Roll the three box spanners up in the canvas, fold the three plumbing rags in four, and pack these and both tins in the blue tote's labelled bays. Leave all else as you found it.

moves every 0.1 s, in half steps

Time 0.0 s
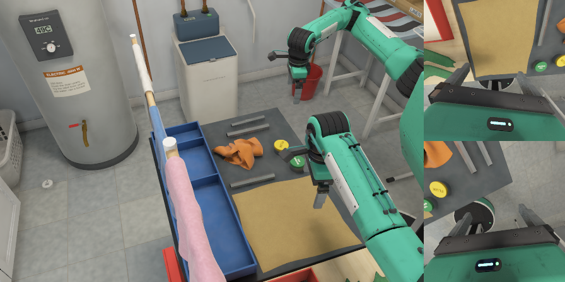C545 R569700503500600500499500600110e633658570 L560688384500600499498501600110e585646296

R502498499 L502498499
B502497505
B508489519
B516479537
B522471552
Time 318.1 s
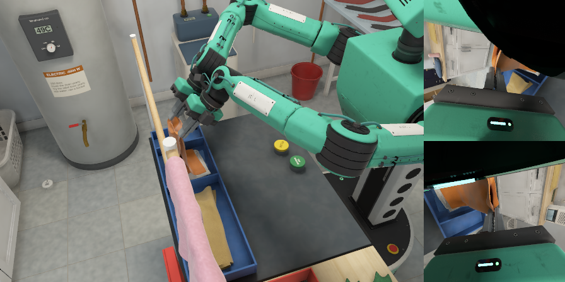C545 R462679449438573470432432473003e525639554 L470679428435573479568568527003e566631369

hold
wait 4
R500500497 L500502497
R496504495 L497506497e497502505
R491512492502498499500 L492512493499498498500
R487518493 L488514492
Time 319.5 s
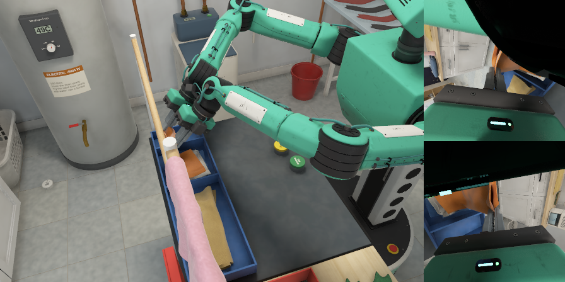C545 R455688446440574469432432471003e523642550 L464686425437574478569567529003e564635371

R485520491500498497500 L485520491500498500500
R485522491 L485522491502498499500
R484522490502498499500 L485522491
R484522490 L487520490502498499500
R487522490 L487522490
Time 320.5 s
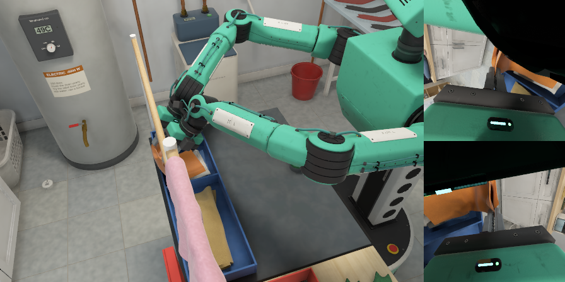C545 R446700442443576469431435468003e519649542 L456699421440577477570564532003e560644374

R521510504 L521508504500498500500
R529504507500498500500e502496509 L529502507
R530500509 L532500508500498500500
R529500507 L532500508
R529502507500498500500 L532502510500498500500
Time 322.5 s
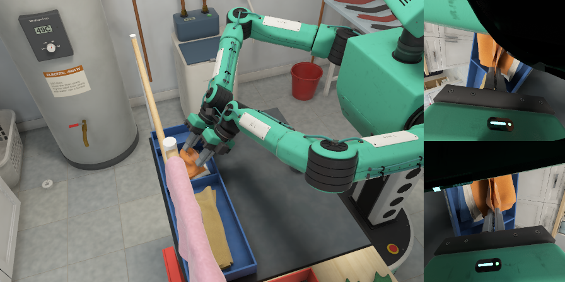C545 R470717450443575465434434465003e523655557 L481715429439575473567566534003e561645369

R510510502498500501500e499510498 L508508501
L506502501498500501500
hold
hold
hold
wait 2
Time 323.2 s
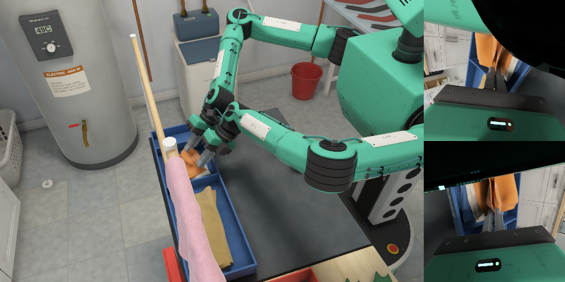C545 R471718450443574464434433466004e523656558 L481716430439574473566567534003e561646370

R506500501503500497500 L506500501503500497500
R508502501503500495505 L508502501503500495506
R507500499504500492500 L510500500504500492500
R507496499505500491508 L507496499505500491508
R507494499507500489500 L506494501507500489500
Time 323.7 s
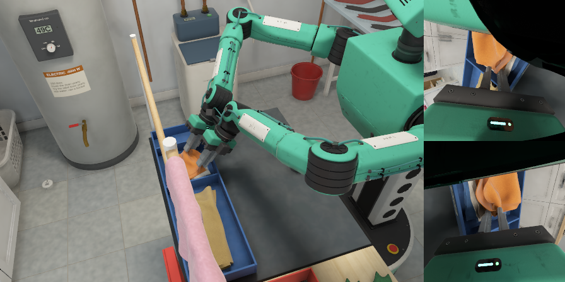C545 R472718451448579467430439463015e523655557 L483716430444579476570561536015e562646369

R507494499507500489500 L506496501507500489500
R508496501507500487500 L508496501507500487500
R513498503507502484497 L510498502507502484500e502502496
R515498506509502482509 L514498504509502482500e502502496
R518498506511502481500 L517498505509502482500
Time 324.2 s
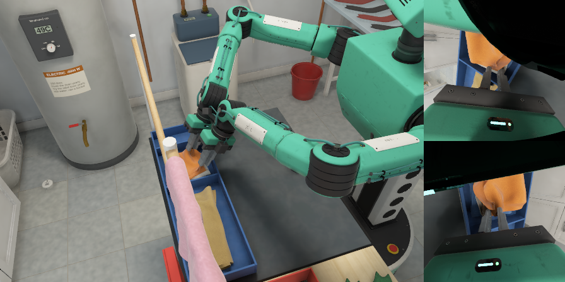C545 R474718452459588474422452460014e522652554 L485716431456588482578548540015e562647367

R519498508511502481500 L517500505511502481500
R518500506509504482497 L517500505511504481497
R519500505508504481500e496492483 L517500505509504480500
R519498505508504481500 L515498506508504481500
R518492506509504485500 L514492504507504487500
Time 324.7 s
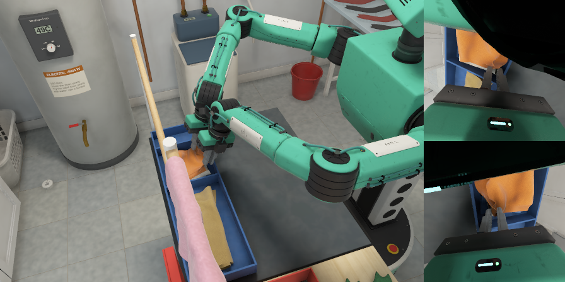C545 R479718454475595482414469459013e521650551 L488716433471595491587530540012e562649366

R518486506507506489500 L514486504505506491500
R514476504502506496500 L511476501502506496500
R511468504498506501500 L507470499498506501503
R510466502498506504500 L506466501498506504500
R508466501499506506504 L504466499499506506500
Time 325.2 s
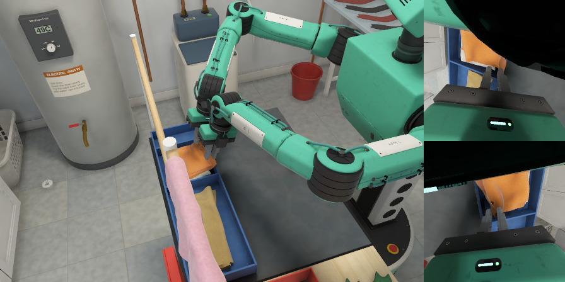C545 R481711455475596484411471464016e522647551 L490710433472596493589529535015e563647365

R506466501499506508500 L500466497498506507500e506480498
R503466500498508510500 L497466497496506511504
R503466500496508511500 L497464500496506514500
R502464499494506512504e507480505 L499464498497506513500
R502464499496506511500 L497464497496506511500
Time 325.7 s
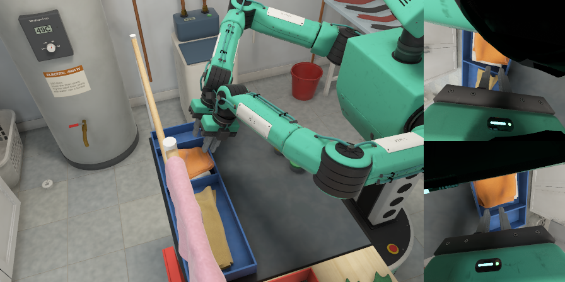C545 R482702455465592483413461471021e524642554 L489701433462592492588538529019e565641363

R502466499496506511500 L497468497496506511503
R502474499498504510500 L497476497496506508500
R503484500499502506500 L499484498
R502490499500502503500 L502492499500502503500
hold
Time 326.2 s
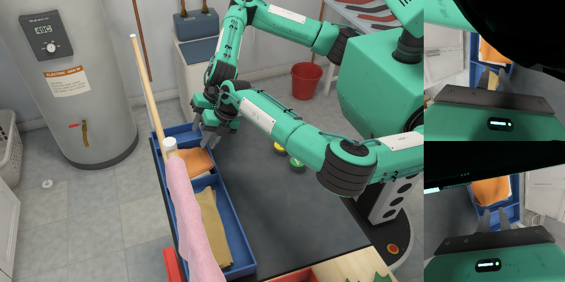C545 R481698455459590483414456474021e525639555 L488696433457590492586543525022e566639362

hold
L503498500
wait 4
L500498500
hold
L503498500
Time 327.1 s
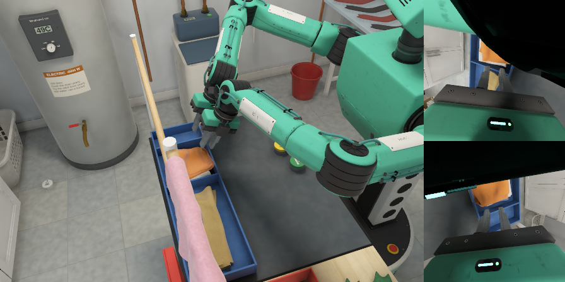C545 R482698455459590483414456474021e525639554 L488696433457590492586543525022e566639363

hold
R503498500499502498500 L503498497502498499500
R504500502497504497500 L505500496504494499500
R502502506495510494503 L506502495510490497504
R501502507490518488500 L507502492519484495500
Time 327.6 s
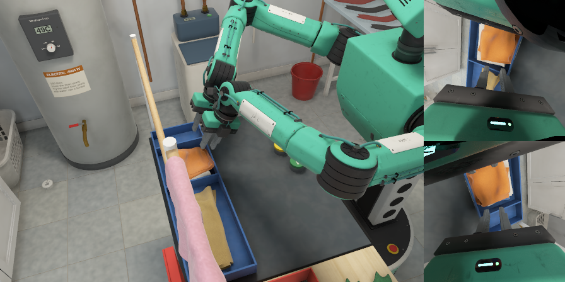C545 R482698456462591482411459480024e525640555 L489697432459591495586540532026e567640361

R500502510487524484503 L507502489523478494503
R500504510487524484500 L510504490525478493500e505516481
R503504510487524484500 L510504490524478491500
R503504510486524483500 L508502491525478493500
R500504510488524482500 L508504491525478493505
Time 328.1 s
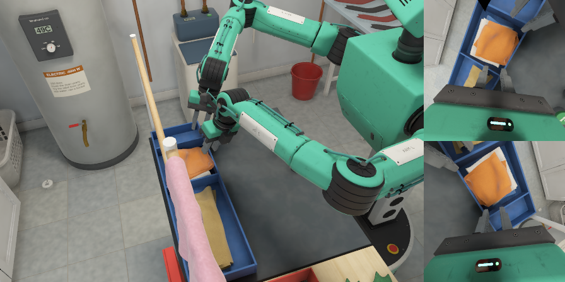C545 R481700459472594478404473506025e525643559 L490698430465593508578524557034e569644355

R499504508488524482500 L508506491523478494500
R502506506487524484503 L508506491522478492503
R502506506487524484500e501510507 L506504495524478491500
R502506506487524484500 L506506495525478493503
R501506504487524484500 L505508496525478493500
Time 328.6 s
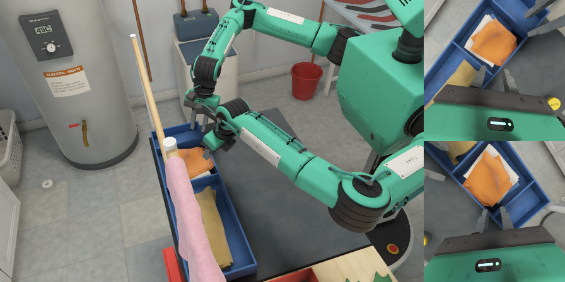C545 R481702460481594473405490530028e526646562 L492701428468592522565505576040e572650349

R503508503489524483500 L503508497522476492500
R501508502492526483500 L504510499518476488500
R501508502496526485503 L506510501517476486500
R504508499499526486500 L504510499516476485500e499514498
R504510499500528484504 L503510500515476483504e497510503
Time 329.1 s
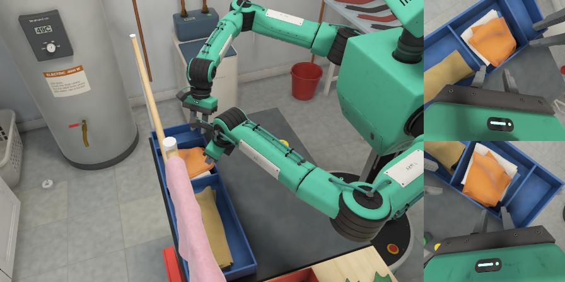C545 R481704461488595471413504550031e525649562 L492703428473592530548486587040e573655346

R503510497500528484500 L504510502515474483500e497514503
R502512499500528484500 L503514503515474483500e497518503
R503512497500526484500 L503512503515476483500
R505512496500526484500e494504487 L502512506515476483500
R505512496500526484500e494504487 L502512506516476485500
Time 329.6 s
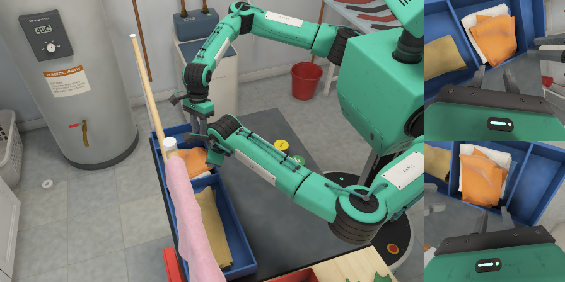C545 R481708460496596474432517571032e524650559 L492707429480591537520467592044e572659346

R503512495500528484503e494506487 L502514506516476485503
R503512495500528484500e494508487 L502516506515474483500
R503512495499528483500e494508487 L499514506515474483503
R502512496499528486500 L501512507515476483500
R503512495499526486500 L501514507515476483500
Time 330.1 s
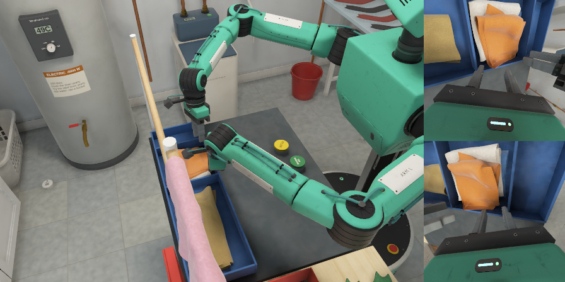C545 R482712459504596473456526586035e523651556 L492712431484588545493453588048e572663346

R505512493500526484500 L501514507516476485500
R503510495500524487500 L499510506514478486500
R502506496500516490500 L501506502510484490500
R502502499499508496500 L501502502
R502500499499504498500 L503500500502498499500
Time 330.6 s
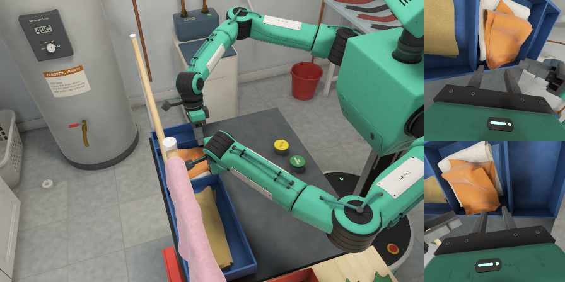C545 R482714458508596472472529591035e522653555 L491714432485585551476447581048e572667346

R503498500 L503498500
hold
hold
R502500499 L501500502
R503504497501500502500 L501502502
R503506497 L501506504
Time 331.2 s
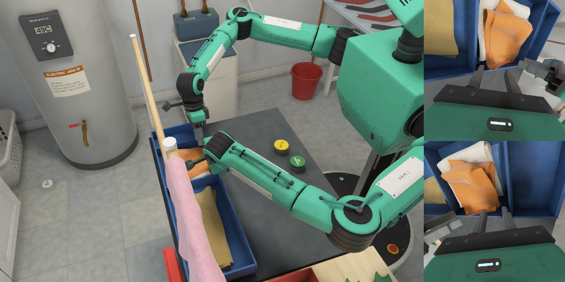C545 R482715458508596472473529592035e522653555 L491715433486585551476447581048e572667346

R503508497 L501508504
R503510497503500500500 L502508506
R503510497 L501508507
R503508497 L501508507
R503508497501500502500 L499508506
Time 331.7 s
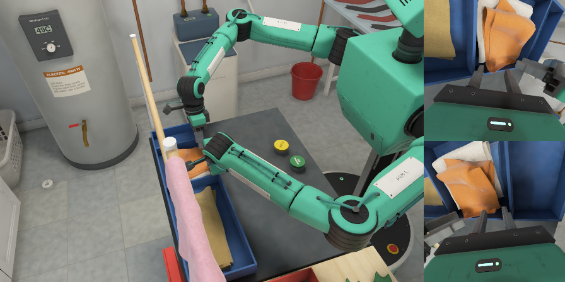C545 R482718457508596473473528592035e522654554 L491718434486585551476447581048e571669347

R505508496 L501506504
R503510495503500500500 L501506504
R502510496e496500485 L501508504
R503510497 L499508506
R503508497501500502500 L499508506
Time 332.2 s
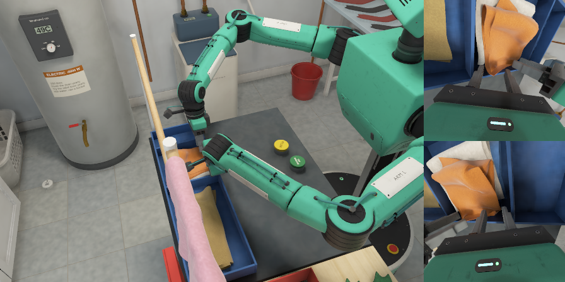C545 R482721456508596475472526592035e521655552 L490720436486585551476447581048e570670348

R503508497 L502508506
R503508497 L501508504
R503510497 L499508506
R503496500 L503498500
hold
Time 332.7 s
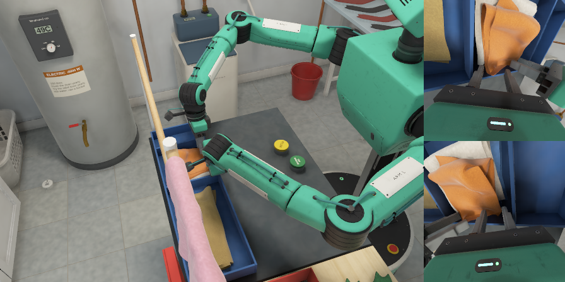C545 R482723456507597475472526592035e521655551 L490721436486585551476447582048e570671349

hold
hold
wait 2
R500498500 L500498500
R500500500 L497500500501498502500
R502504499 L496502501
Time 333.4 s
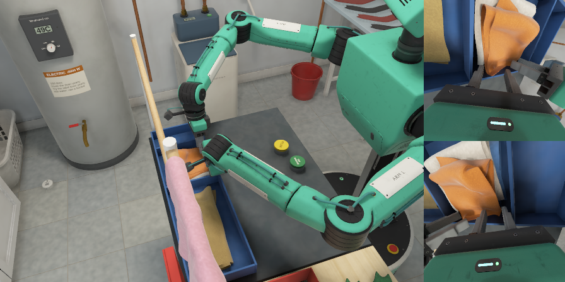C545 R482723456507597475472526592035e521655552 L490721436485585551476447581048e570671349

R503506497503500500500 L497504503
R503508497 L500506503
R502508499 L501508504
R502506499 L501508504
R502502499501500502500
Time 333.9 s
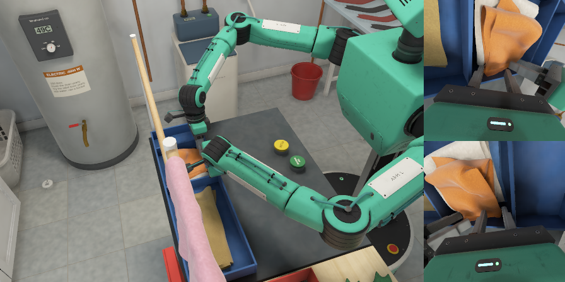C545 R482725456507597476472525593035e520656551 L489724437485585551475447581048e569673350

hold
hold
hold
R503498497499500498495
R503498497499500498490
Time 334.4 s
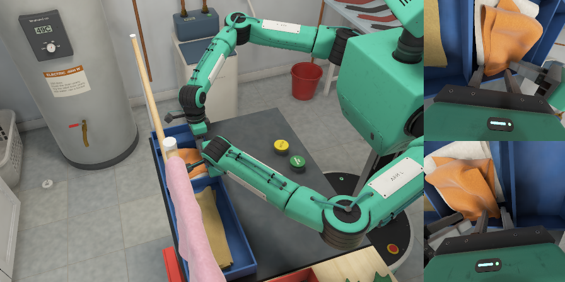C545 R482725455507597476472525593025e520656550 L489724437485585551476447581048e569673350

R503498497497500500500
R505498496496500498495
R505498496496500498500
R502496496497500500495
R502496496496500501500
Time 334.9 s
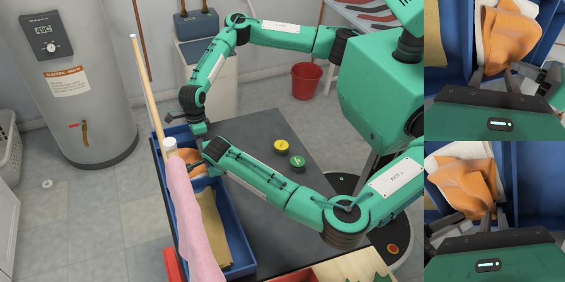C545 R483725454508596473472528592015e520657551 L489724437485585551476447581048e569673350

R503496497496500501495
R503498497496500498500
R503498497496500498497
R503498497496500498500
R503496497496500498495
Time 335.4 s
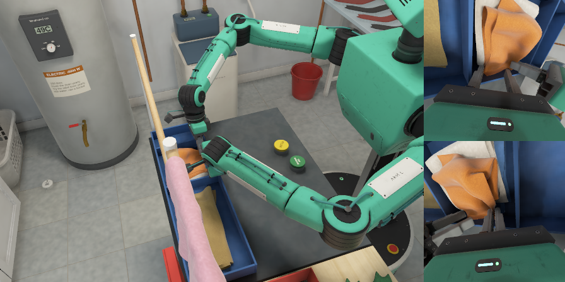C545 R483725454509595470473532591004e521658552 L489724437485585551476447581048e569673350

R503496497496500498500
R502498499497500500500
R502498499497500500500
hold
hold
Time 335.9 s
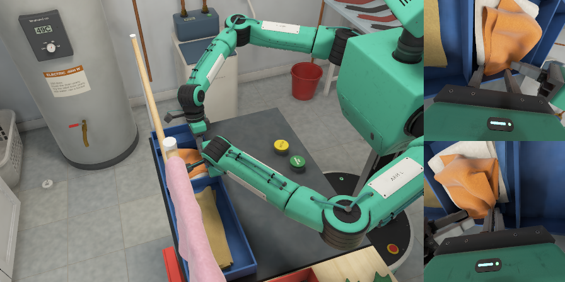C545 R483724453510594467473534590004e521659553 L489724437485585551476447581048e569673350

R503496500497500500500
R501494502493500498500
R503490503487500497500
R501488504486500496500
R501488504485500494500
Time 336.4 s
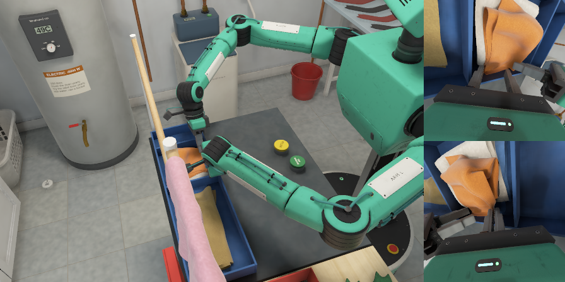C545 R483723454513591459474542587004e522661556 L489724437485585551476447581048e569673350

R501488504483500495500
R501488504483500495500
R501488504483500495500e507514518
R501490504487500497500
R501490504490502498500
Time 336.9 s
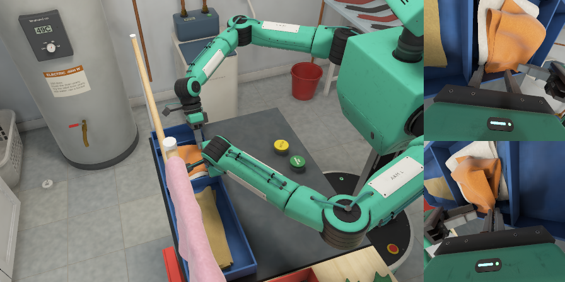C545 R482720455516584448475555580004e524665562 L489724437485585551476447581048e569672350

hold
hold
hold
L503494497
R503496497 L505486493500500500496
R503494497 L507476487
